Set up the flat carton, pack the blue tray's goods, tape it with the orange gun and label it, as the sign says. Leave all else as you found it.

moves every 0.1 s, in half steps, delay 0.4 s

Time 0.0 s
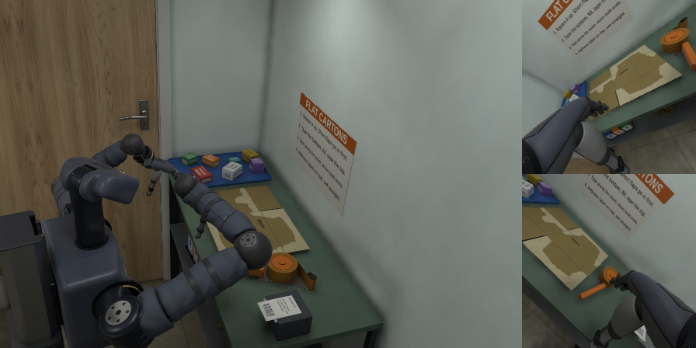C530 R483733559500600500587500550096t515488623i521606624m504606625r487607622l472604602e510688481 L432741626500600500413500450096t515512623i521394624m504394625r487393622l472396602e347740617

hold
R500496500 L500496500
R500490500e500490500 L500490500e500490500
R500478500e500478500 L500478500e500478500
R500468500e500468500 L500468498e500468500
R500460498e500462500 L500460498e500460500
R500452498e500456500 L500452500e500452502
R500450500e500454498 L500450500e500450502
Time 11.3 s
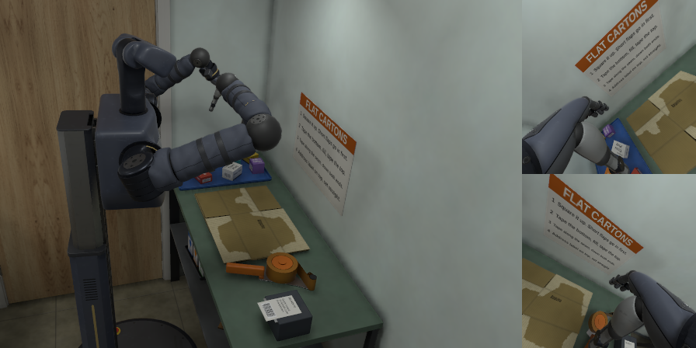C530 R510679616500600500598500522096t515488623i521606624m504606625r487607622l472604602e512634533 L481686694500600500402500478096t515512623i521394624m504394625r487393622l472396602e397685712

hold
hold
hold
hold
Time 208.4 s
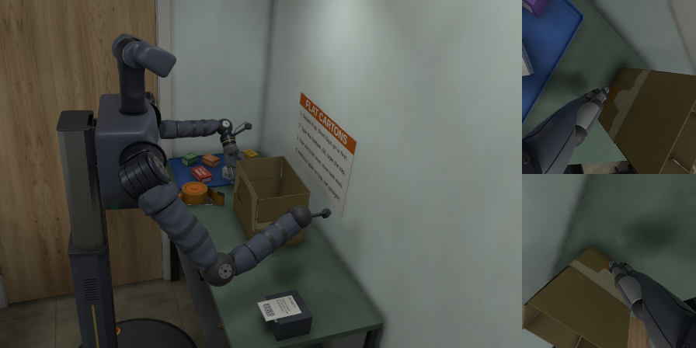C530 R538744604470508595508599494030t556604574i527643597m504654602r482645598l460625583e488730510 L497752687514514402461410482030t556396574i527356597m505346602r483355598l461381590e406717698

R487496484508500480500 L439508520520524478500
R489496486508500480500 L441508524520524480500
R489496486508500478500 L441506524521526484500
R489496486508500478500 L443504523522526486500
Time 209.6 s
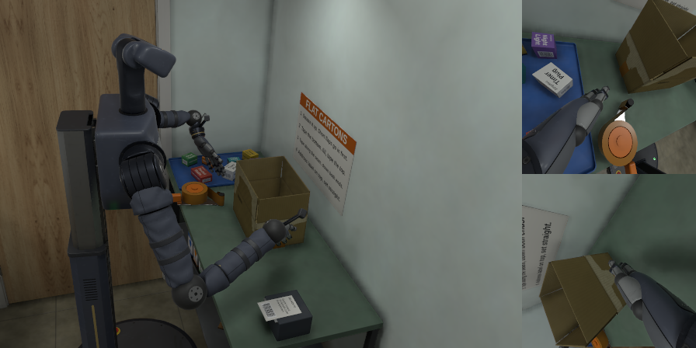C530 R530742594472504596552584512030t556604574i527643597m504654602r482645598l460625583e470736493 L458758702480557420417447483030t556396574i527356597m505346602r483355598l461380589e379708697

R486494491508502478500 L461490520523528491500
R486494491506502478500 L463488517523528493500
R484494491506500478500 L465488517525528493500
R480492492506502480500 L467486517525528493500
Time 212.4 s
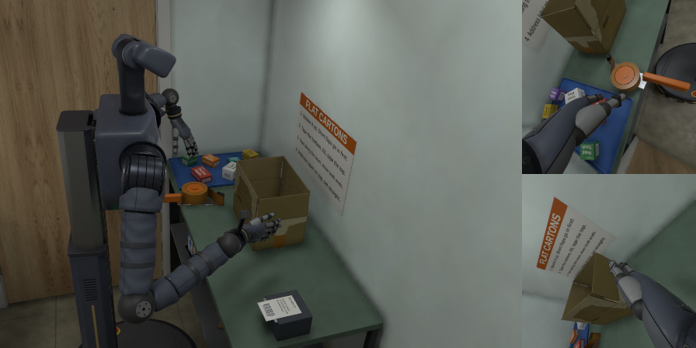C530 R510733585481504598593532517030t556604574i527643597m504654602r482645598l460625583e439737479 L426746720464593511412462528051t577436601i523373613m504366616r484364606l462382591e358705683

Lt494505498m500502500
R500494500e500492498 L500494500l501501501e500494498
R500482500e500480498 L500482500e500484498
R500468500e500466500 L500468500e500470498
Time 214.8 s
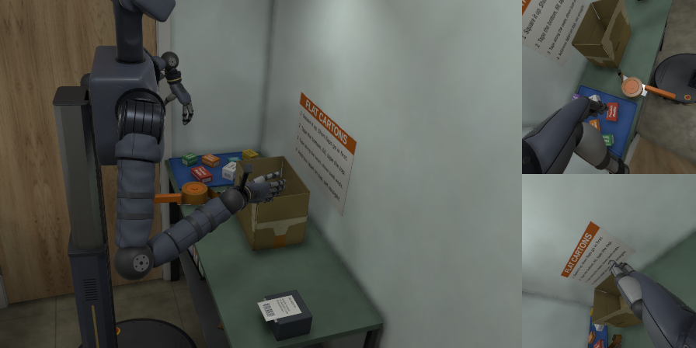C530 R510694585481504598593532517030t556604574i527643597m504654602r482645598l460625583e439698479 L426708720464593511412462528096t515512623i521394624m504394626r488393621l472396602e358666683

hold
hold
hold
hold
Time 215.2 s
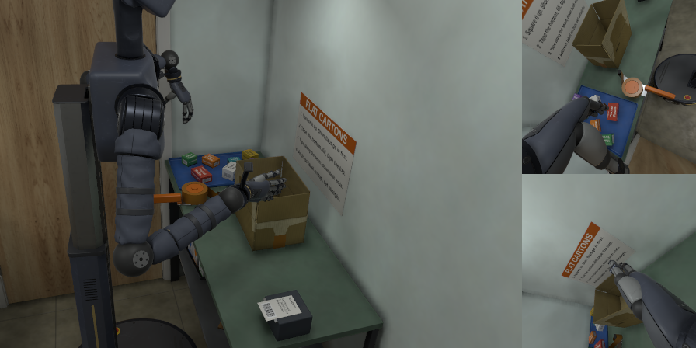C530 R510693585481504598593532517030t556604574i527643597m504654602r482645598l460625583e439696479 L426707720464593511412462528096t515512623i521394624m504394626r488393621l472396602e358665683

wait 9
B500500502
B500500511
B500500527
R498500502 L498500500 B500500544
L496500501 B500500557
L494500501 B500500565
B500500569
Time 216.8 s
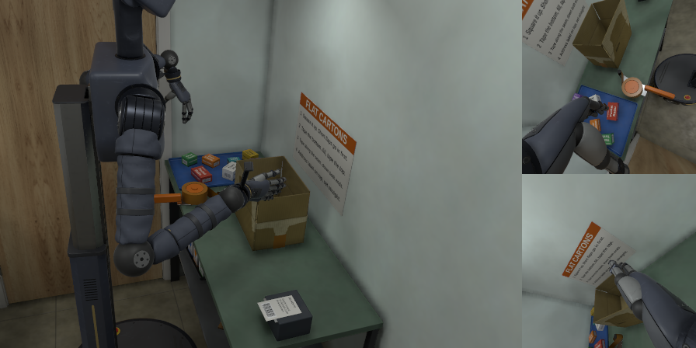C530 R510693586480504598593532518030t556604574i527643597m504654602r482645598l460625583e440696479 L425707720464593511411462527096t515512623i521394624m504394626r488393621l472396602e357665682

B500500569
B500500563
B500500553
L502500500 B500500540
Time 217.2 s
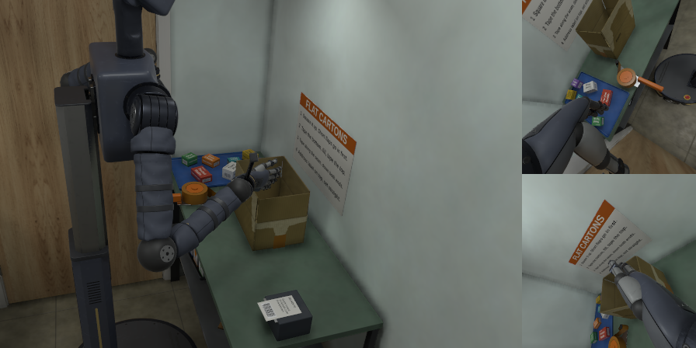C530 R507693603465504593589532532030t556604574i527643597m504654602r482645598l460625583e454696486 L401707721462593505408462512096t515512623i521394624m504394626r488393621l472396602e341665673

B500500525
B502500509
R504500497 L504498501 B511500500
B526500498
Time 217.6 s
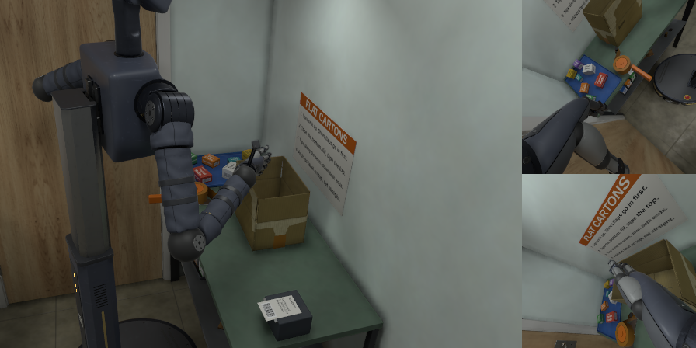C530 R499693621448504585581532549030t556604574i527643597m504654602r482645598l460625583e470696496 L373707717462593498408462495096t515512623i521394624m504394626r488393621l472396602e323665658

B540500499
L512504508 B551500500
B556500500
B556500500
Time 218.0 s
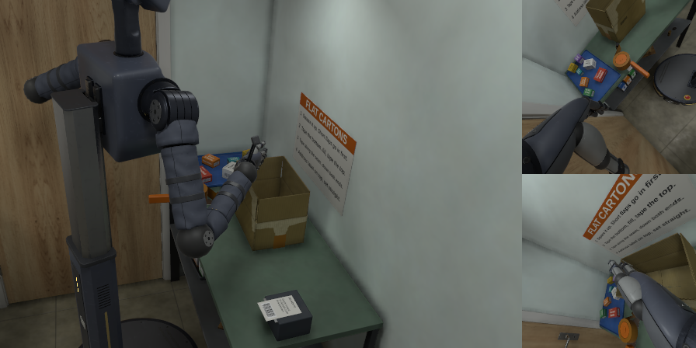C530 R498693625444504583579531552030t556604574i527643597m504654602r482645598l460625583e475696500 L368706716463593496408463491096t515512623i521394624m504394626r488393621l472396602e321665656

B549500500
B539500500
B524500500
B509500499
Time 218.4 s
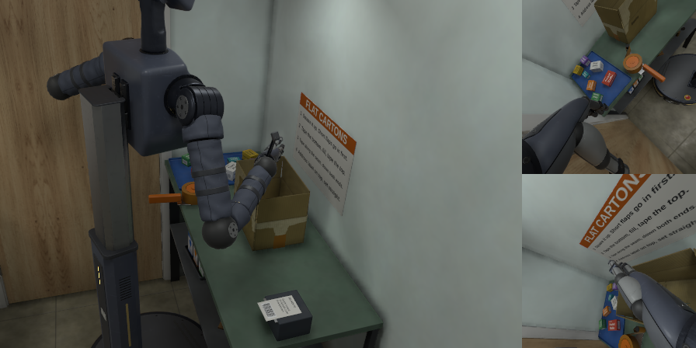C530 R516693638444504583579532552030t556604574i527643597m504654602r482645598l460625583e491696512 L386707729462593496408462491096t515512623i521394624m504394626r488393621l472396602e338665668

B500500491
B499500478
L499498496 B500500464
L509500502 B500500452
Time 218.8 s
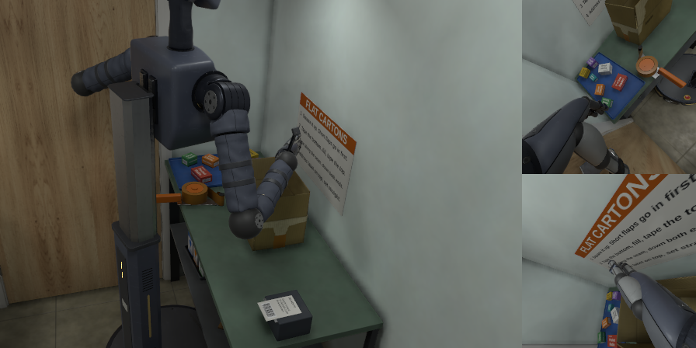C530 R530693648444504583579532552030t556604574i527643597m504654602r482645598l460625583e505696522 L400707739462592496408462491096t515512623i521394624m504394626r488393621l472396602e352665678

B501500442
R504500499 L504500501500502500500 B501500434
L500498498 B501500428
B501500425
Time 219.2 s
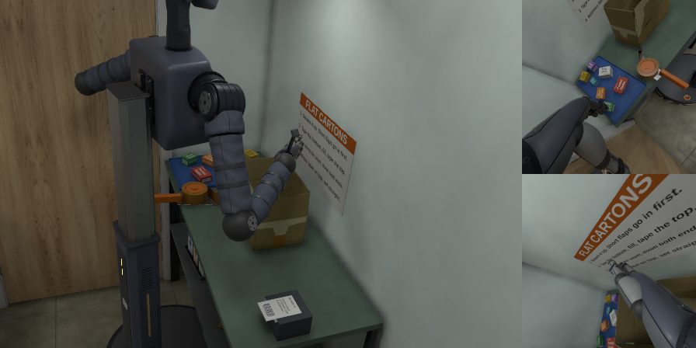C530 R531693642449504586582531548030t556604574i527643597m504654602r482645598l460625583e501696518 L407707740463593498407463496096t515512623i521394624m504394626r488393621l472396602e357665683

R497500496 B501500424
B501500426
B501500430
B501500438
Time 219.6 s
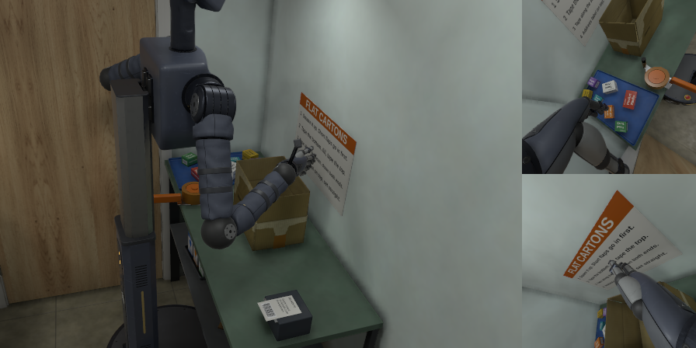C530 R540693624466504594590532531030t556604574i527643597m504654602r482645598l460625583e485696508 L437707745463593506409462515096t515512623i521394624m504394626r488393621l472396602e375665697

B500500447
B500500458
B500500469
R500500502 L498500502 B500500483
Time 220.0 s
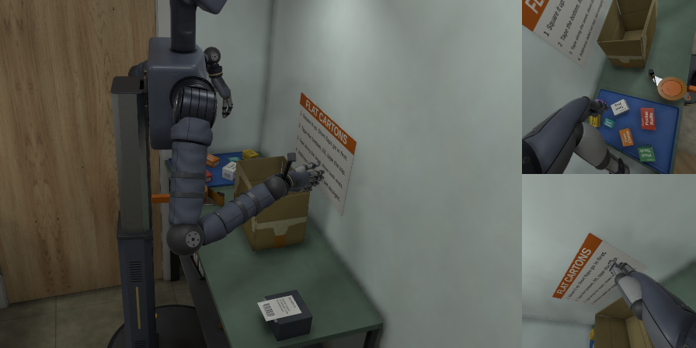C530 R543693601488504599594532510030t556604574i527643597m504654602r482645598l460625583e464696500 L470707742465593514414462535096t515512623i521394624m504394626r488393621l472396602e399665709

R501500504 L496500503
R501500504 L496500503500498500500
L498500500
hold
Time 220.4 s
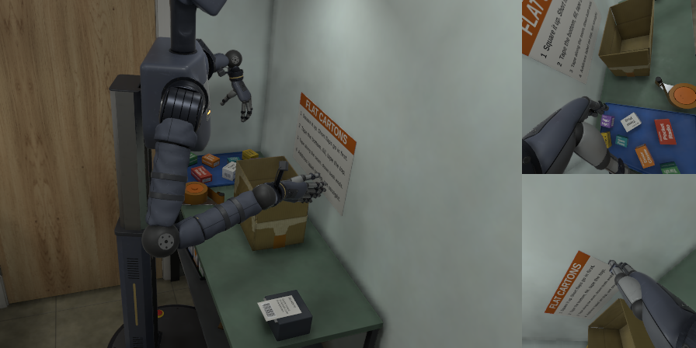C530 R542693587501504600595532498030t556604574i527643597m504654602r482645598l460625583e451696497 L489707736467593518419462546096t515512623i521394624m504394626r488393621l472396602e415665714

hold
hold
hold
hold
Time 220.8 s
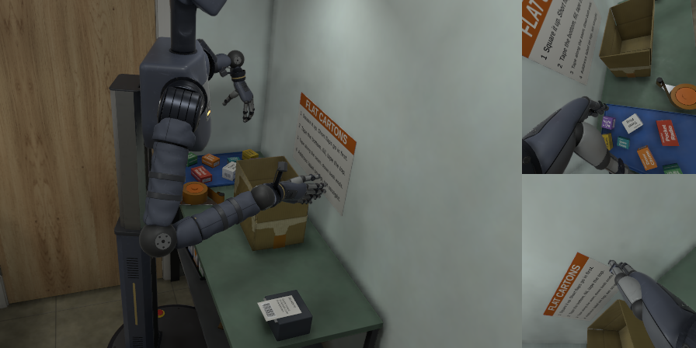C530 R543693586502504600595532497030t556604574i527643597m504654602r482645598l460625583e450696498 L489707736467593518419462546096t515512623i521394624m504394626r488393621l472396602e415665714

hold
hold
hold
hold
hold
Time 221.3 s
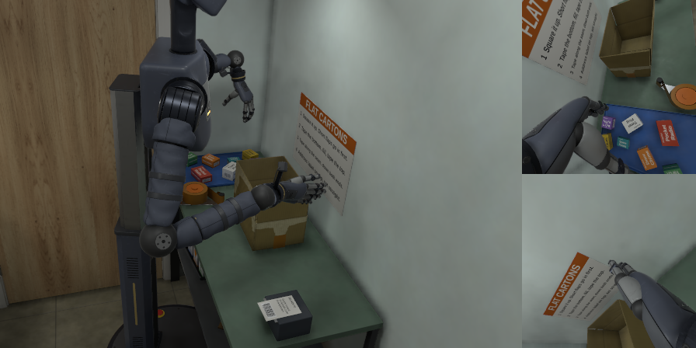C530 R543693587502504600595532497030t556604574i527643597m504654602r482645598l460625583e450696498 L489707736467593518419462546096t515512623i521394624m504394626r488393621l472396602e415665714

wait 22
L496544499t500496501i500501500m500501499r500502500l500501501
L489586498t500491501i500505501m500505499r500506500l500503502
L485604497i500506501m500505500
L485602497i500507501m500506501r500505500
L483602497t500497501i500502501m500502501r500505500l500505502
L485602495t500500501i500503500m500504500l500504502
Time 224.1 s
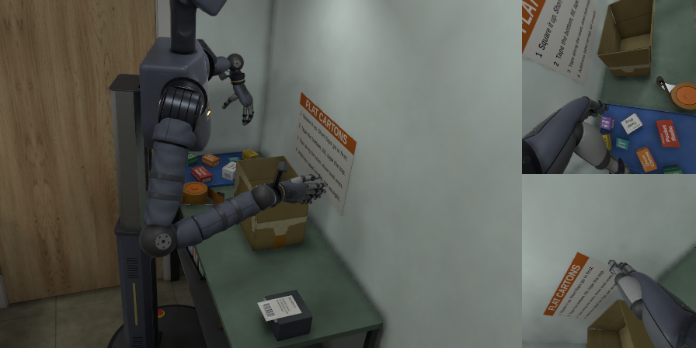C530 R543693586502504600595532497030t556604574i527643597m504654602r482645598l460625583e450696498 L489713736467593518419462546096t515510623i521396625m504395625r488394621l472396603e415666713

L495602497
L508600498
L518600500
L521594502
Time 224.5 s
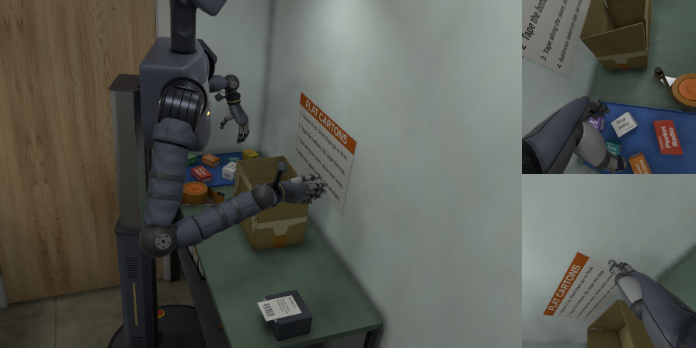C530 R543693586502504600595532497030t556604574i527643597m504654602r482645598l460625583e450696498 L485735735467593518420462546087t515503624i521401626m504400626r488401621l472401605e413672708

L513558502
hold
hold
hold
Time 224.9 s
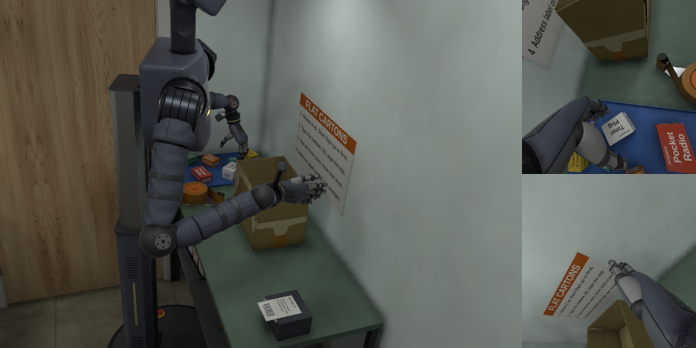C530 R543693586502504600595532497030t556604574i527643597m504654602r482645598l460625583e450696498 L487757735467593518420462546085t516503625i521404625m504403625r488403621l472402606e419679705

L500500500
hold
L502512500
L500534500
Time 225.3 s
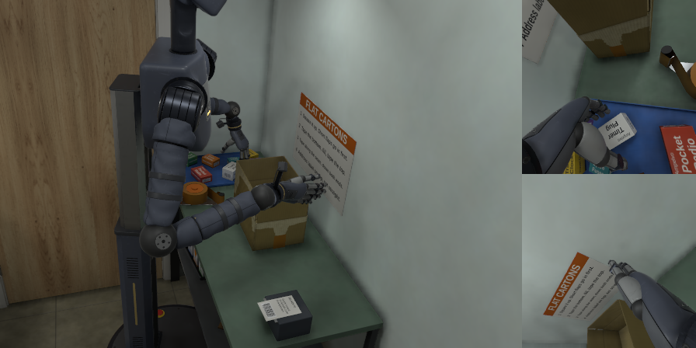C530 R543693586502504600595532497030t556604574i527643597m504654602r482645598l460625583e450696498 L488762735467593518419462546085t516503625i521404625m504403625r488403621l472402606e422682704

L498550500
L498554500
L500554500
L500552500
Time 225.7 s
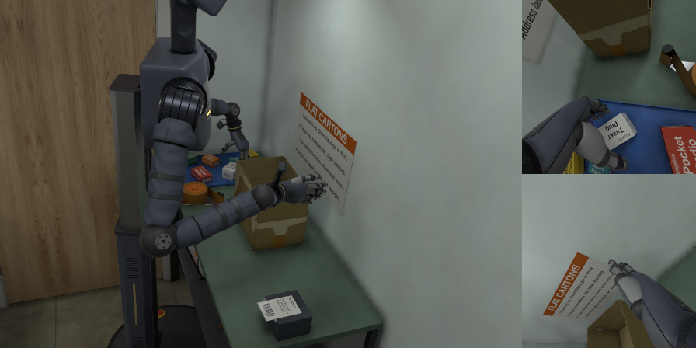C530 R543693587502504600595532497030t556604574i527643597m504654602r482645598l460625583e450696498 L489764735467593518419462546085t516503625i521404625m504403625r488403621l472402606e422682704

L500538500
L500518498
hold
hold
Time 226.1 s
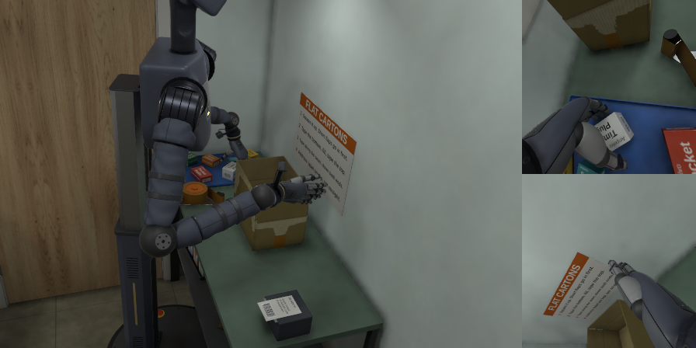C530 R543693586502504600595532497030t556604574i527643597m504654602r482645598l460625583e450696498 L488776736467593518419462546085t516503625i521404625m504403625r488403621l472402606e427687702

hold
hold
Lt499497500i500505500m500505500r500505500l500502501
hold
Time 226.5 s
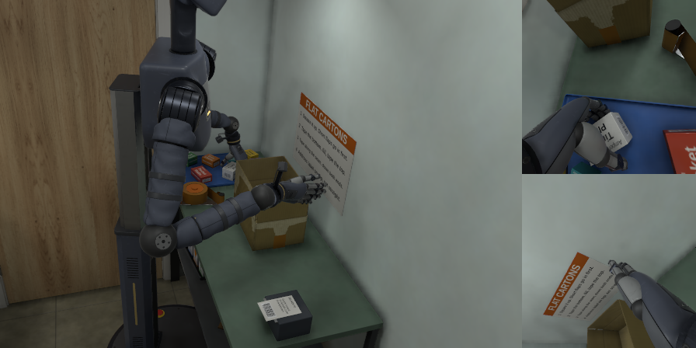C530 R543693586502504600595532497030t556604574i527643597m504654602r482645598l460625583e450696498 L488780735467593518419462546084t516503625i521404625m504403625r488403621l472402606e429688701

Lm500505500r500505500
Lt500497499i500504500m500505500r500506500l500503501
Li500505500m500505500l500504502
Lt500497500m500505500r500505500l500503501
Lt500495500i500505500m500505500r500505500l500507502
Lt500494500i500505500m500505500r500505500l500508501
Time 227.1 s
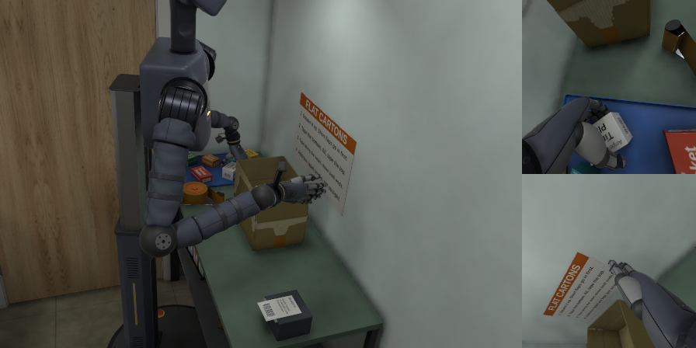C530 R543693586502504600595532497030t556604574i527643597m504654602r482645598l460625583e450696498 L488779735467593518419462546077t515500625i521409625m504408625r488407621l472404607e429688701

Lm500505500r500505500l500507501
Lt500501500i500505500m500505500r500505500l500505500
Lt500495500i500502500m500501500l500503500
Lt500488500i500504500m500501500
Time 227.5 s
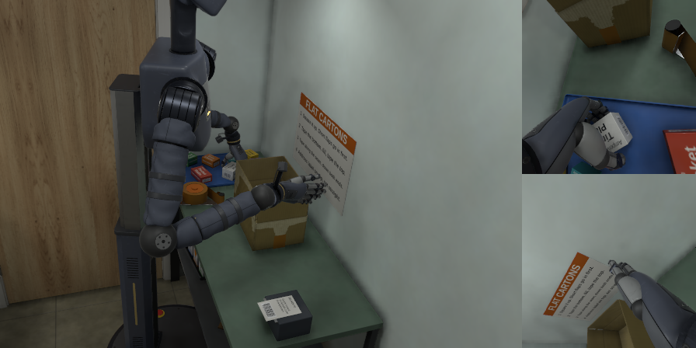C530 R543693586502504600595532497030t556604574i527643597m504654602r482645598l460625583e450696498 L488779735467593518419462546068t515497624i521414625m504414625r488414621l472409608e429688701

Lt501482500i500505500
Lm500502499r500502500
L500494500t500484499i500508499m500505499l500502500
L500482502t499486499i500509499m500506499
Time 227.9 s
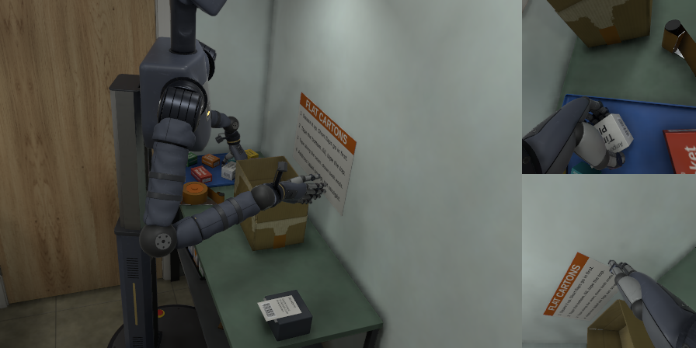C530 R543693586502504600595532497030t556604574i527643597m504654602r482645598l460625583e450696498 L488780735467593518419462546063t515496624i521418626m504417625r488419621l472418609e429688701

L500466502i500510499
L500452500t499488499r500503500
L500440498
L500430500
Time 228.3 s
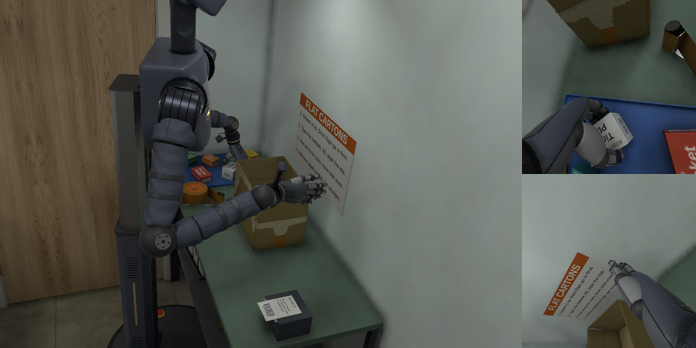C530 R543693586502504600595532497030t556604574i527643597m504654602r482645598l460625583e450696498 L488779735467593518419462546059t516490625i521416626m504416625r488418622l472419609e429688701

L500442500
L500472498
hold
hold
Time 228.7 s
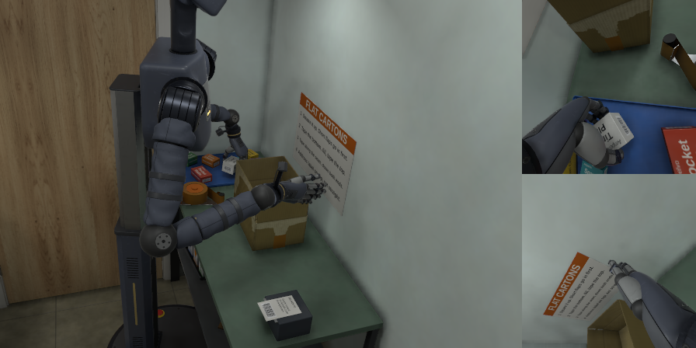C530 R543693587502504600595532497030t556604574i527643597m504654602r482645598l460625583e450696498 L488769736467593519419462546058t515490624i521417625m504417625r488419622l472420609e425684703

L514462479492492500500e495502495
L526424458483482497500e491498496
L533408449479476496500
L530410447479476498500
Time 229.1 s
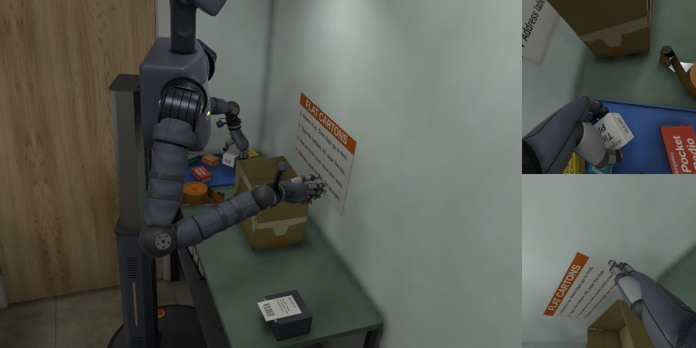C530 R543693586502504600595532497030t556604574i527643597m504654602r482645598l460625583e450696498 L488762735467593519419462546058t515490624i521417625m504417625r488419622l472420609e422681705

L530412447479478498500
L533412449479476498500
L534416443482476500500
L532422437486476501500
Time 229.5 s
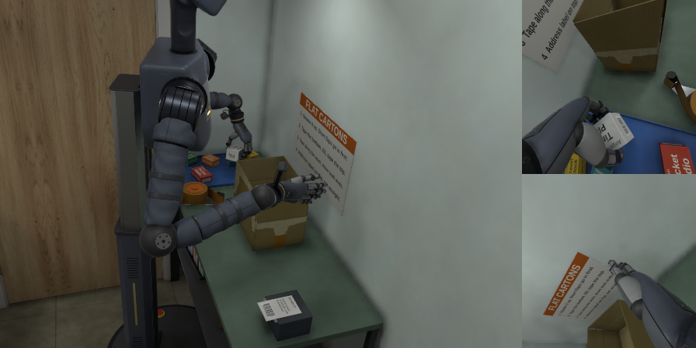C530 R543693587502504600595532497030t556604574i527643597m504654602r482645598l460625583e450696498 L493749728468595505414468540058t515490624i521417625m504417625r488419622l472420609e420681704

L533430426490474502500
L533438418494472503500
L533450410501472504500
L534462404507472507500
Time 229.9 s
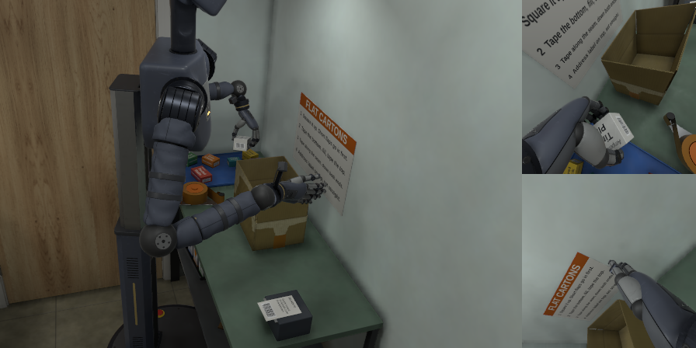C530 R543693587502504600595532497030t556604574i527643597m504654602r482645598l460625583e450696498 L500730715470594486408475529058t515490624i521417625m504417625r488419622l472420609e419681704

L535474397512474510500e547526501
L535484395516474511500e568532503
L532496394519474513500e587536499
L531510396521474512500e599542487
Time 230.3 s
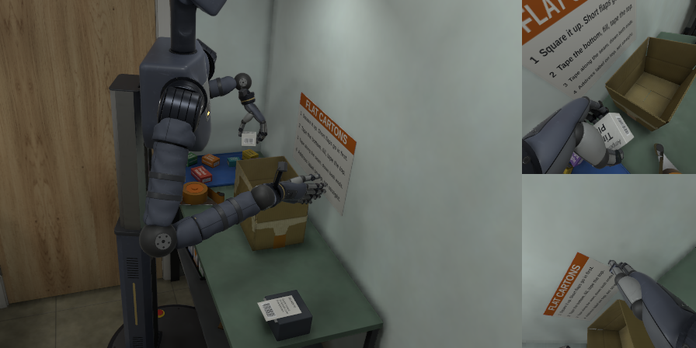C530 R543693586502504600595532497030t556604574i527643597m504654602r482645598l460625583e450696498 L507717698472593477404474511058t515490624i521417625m504417625r488419622l472420609e421683702

L527536411518478509500
L523564428514484508500
L512590455507490507500
L502604479
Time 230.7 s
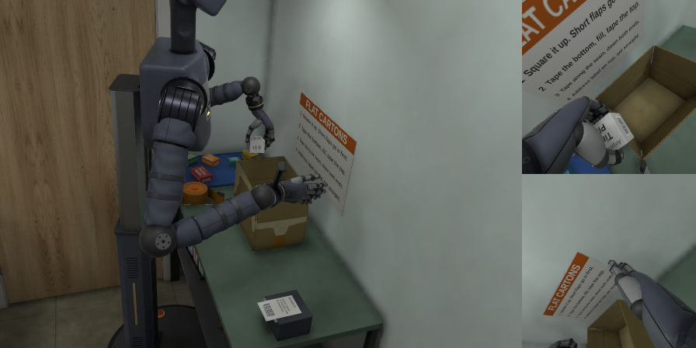C530 R543693586502504600595532497030t556604574i527643597m504654602r482645598l460625583e450696498 L514714675468593483407466489058t515490624i521417625m504417625r488419622l472420609e435690703

L497610494500498500500
L496610503
L496610509
L496608513
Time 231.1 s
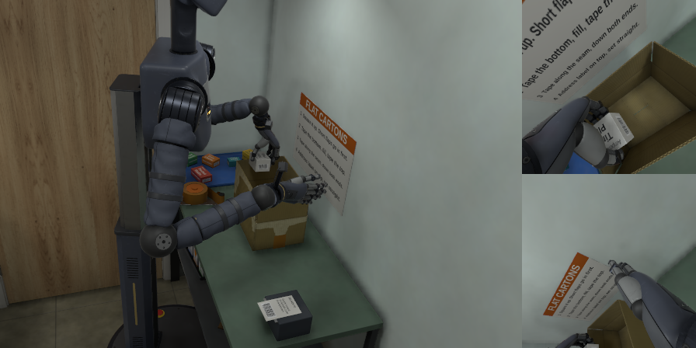C530 R543693586502504600595532497030t556604574i527643597m504654602r482645598l460625583e450696498 L519726660464593489411462473058t515490624i521417625m504417625r488419622l472420609e447697695

L493602516
L493594518t498487499r501503499
L494576513
L497558507
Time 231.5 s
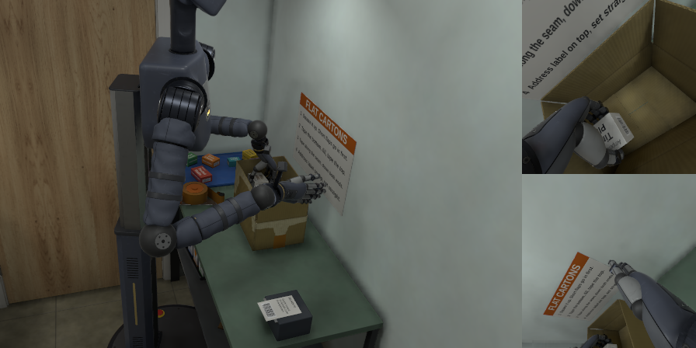C530 R543693587502504600595532497030t556604574i527643597m504654602r482645598l460625583e450696498 L519750660464592488412462472058t515490624i521417625m504417625r488419622l472420609e441698691

L498548502
L500542500
L500526500t501487499r500503500
hold
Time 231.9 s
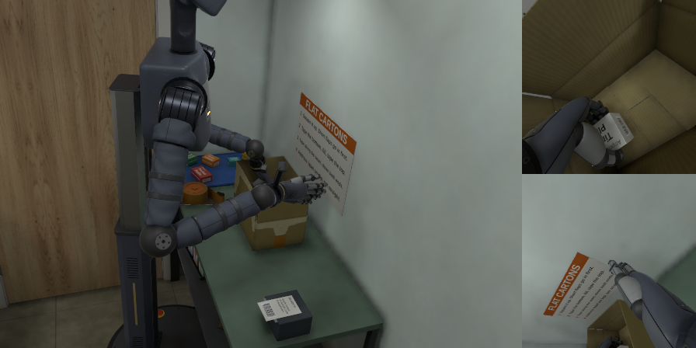C530 R543693586502504600595532497030t556604574i527643597m504654602r482645598l460625583e450696498 L518770663464592488412462472058t514490624i521417625m504417625r488419621l472420609e439699689

Lt501484499i500505500m501502500
hold
L502500502500500500500
hold
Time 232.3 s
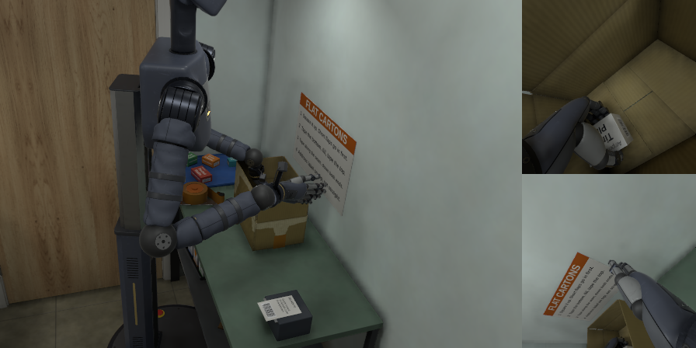C530 R543693586502504600595532497030t556604574i527643597m504654602r482645598l460625583e450696498 L518778663464593488412462472058t514492624i521420625m504419625r488420621l472420609e440700687

hold
hold
L500502502t502487500
L500504500t501495500i500502500m500501500r500501500
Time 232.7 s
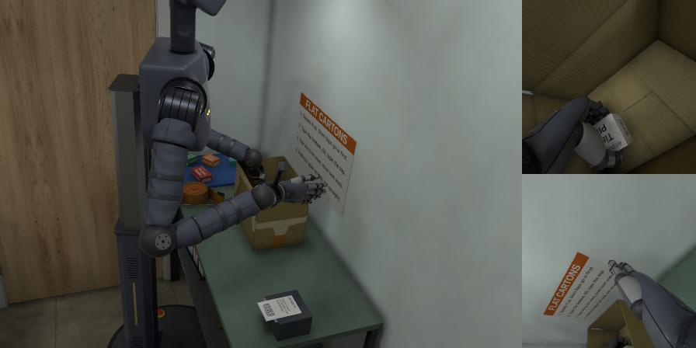C530 R542693586502504600595532497030t556604574i527643597m504654602r482645598l460625583e450696498 L518778663465593489411463472058t514492624i521419625m504419625r488420621l472420609e440700687

L500504500500500502500t500501500i500499500m500499500r500499500
L500504500t500501500i500498500m500498500r500498500l500498500
Lt500502500i500496500m500496500r500496500l500496500
Lt500502500i500496500m500495500r500495500
Lt500504500i500492500m500493500r500491500l500489499
Li500494500
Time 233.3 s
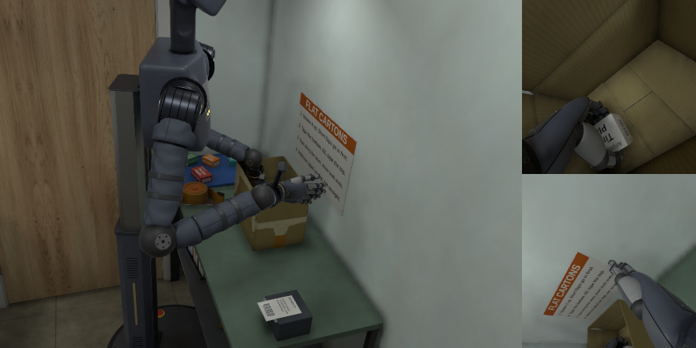C530 R542693586502504600595532497030t556604574i527643597m504654602r482645598l460625583e450696498 L518778663465593489411463472060t514493624i521419625m504418625r488420621l472420609e440701686

Lt501503500
Lt501499500r499499500
hold
hold
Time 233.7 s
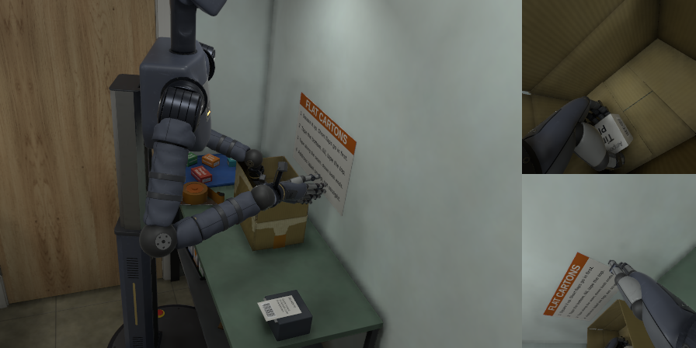C530 R543693586502504600595532497030t556604574i527643597m504654602r482645598l460625583e450696498 L518779663464593489412463472069t514497624i521413625m504413625r488414621l472414609e440701686

L498498500
L498478500
L500450500
L502428498
L502418491
L503408485
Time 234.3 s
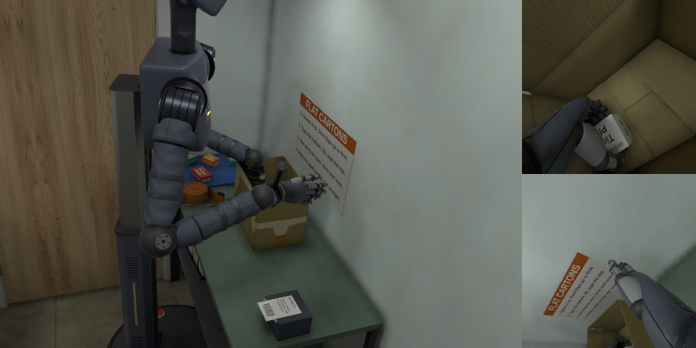C530 R543693586502504600595532497030t556604574i527643597m504654602r482645598l460625583e450696498 L518778663464593489412463472073t515498624i521410625m504410625r487409621l472408608e440701686

L505400483
L506396487
L504396491
L502396498
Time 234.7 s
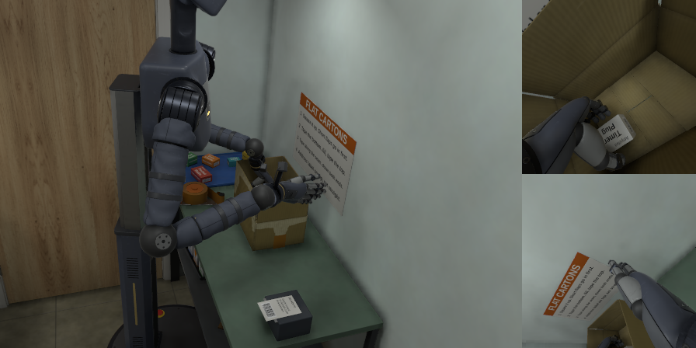C530 R543693586502504600595532497030t556604574i527643597m504654602r482645598l460625583e450696498 L518765663465593489411463472073t515497624i521410625m504410625r487409621l472408608e438699689

L501396504498502500500
L500402520498510498500
L500414541495520495500
L498440562492526491500
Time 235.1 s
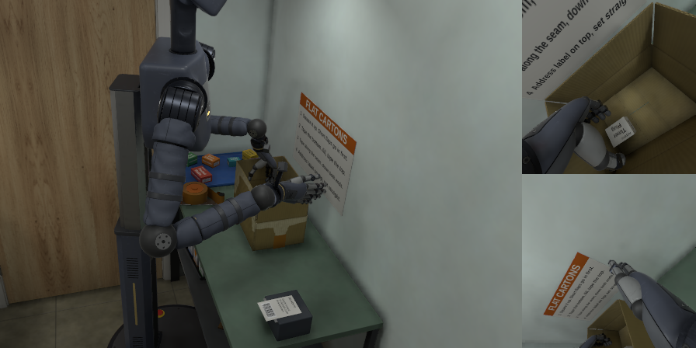C530 R543693586502504600595532497030t556604574i527643597m504654602r482645598l460625583e450696498 L519742660465593489411463472073t515497624i521410625m504410625r487409621l472408608e441699691

L496466574492530489500
L497486578492534489500
L497498578492534489500
L499504578491534487500
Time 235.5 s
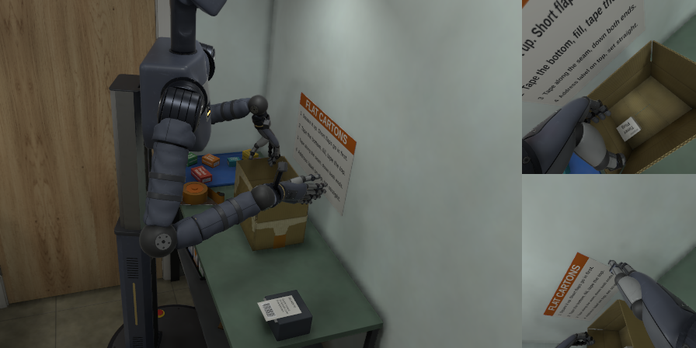C530 R543693586502504600595532497030t556604574i527643597m504654602r482645598l460625583e450696498 L519721664466594490409465479073t515497624i521410625m504410625r487409621l472408608e445696698

L499506578493534487500
L499510578496534489500
L496516576496534491500
L496522576498534492500
